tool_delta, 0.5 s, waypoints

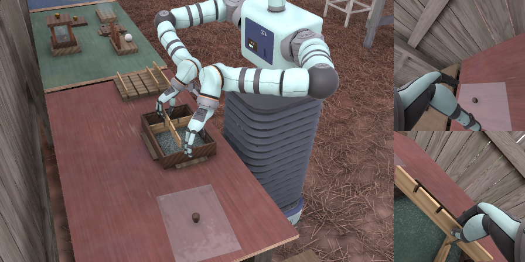R -123 815 1154, -5 100 -7, -92 -7 -39, 1, tips 13 33 104, 18 47 105, 3 47 105. L -6 690 829, 0 100 0, 45 0 89, 81, tips 13 10 103, 18 -89 104, 3 -90 105. Base. Camera 922, 0 61 79, 100 0 0

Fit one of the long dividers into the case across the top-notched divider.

R499499508500500500499t501512495i499492497m500496498 L500500500 B500500500
